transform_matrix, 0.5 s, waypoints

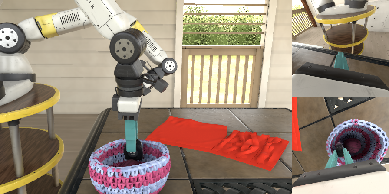R 582 -291 113, 1 13 -99, -9 -99 -13, 24. L 510 139 112, -79 -34 -51, -20 93 -32, 0. Camera 613 -958 412, 1 97 -25, 100 -1 0
right matrix: 0.996 -0.085 0.012 0.582 -0.086 -0.988 0.128 -0.291 0.001 -0.129 -0.992 0.113; gripper: 0.024
left matrix: -0.582 -0.196 -0.789 0.510 0.157 0.925 -0.345 0.139 0.798 -0.325 -0.508 0.112; gripper: 0.000

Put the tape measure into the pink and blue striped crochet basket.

right matrix: 0.996 -0.085 0.014 0.580 -0.086 -0.988 0.128 -0.300 0.003 -0.128 -0.992 0.100; gripper: 0.000
left matrix: -0.582 -0.196 -0.789 0.510 0.158 0.925 -0.346 0.139 0.798 -0.326 -0.508 0.112
